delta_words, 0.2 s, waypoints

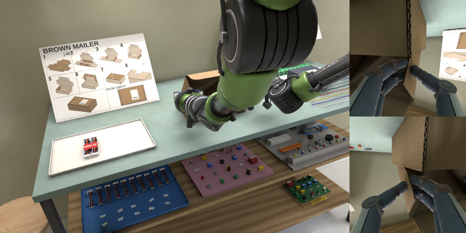R 207 342 876, -63 17 76, -75 11 -65, 0, tips 0 -8 144, 12 9 147, -12 7 145. L 25 346 819, 6 18 98, -99 -11 8, 0, tips 0 12 144, 12 -8 147, -12 -3 145. Base. Camera 443, -4 47 88, 100 8 0

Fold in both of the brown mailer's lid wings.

R right 1 down 6 near 1 tipaway 1t500507498i500487493m500497499 L down 3 near 1 tipaway 2 tipleft 1 close 1t500491497i500513494m500501500 B500500500
